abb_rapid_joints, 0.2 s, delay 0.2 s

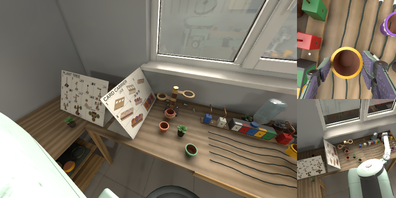R joints 66 100 -92 60 -92 87 61, 780 -431 100, 9 -21 -97, -92 -39 0, 57. Torso joints 594. Base. Camera 228 45 574, 65 41 -64, 53 -85 0
MoveAbsJ [66.0,100.0,-92.1,60.4,-91.9,86.6,61.4], vmax, fine, tool0;
g_MoveTo 56.9;
Set_torso [594.0];
Set_base [0.0,0.0,0.0];

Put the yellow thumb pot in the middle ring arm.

MoveAbsJ [72.8,104.3,-88.4,83.2,-89.2,88.7,72.1], vmax, fine, tool0;
g_MoveTo 49.2;
Set_base [0.0,0.1,0.0];
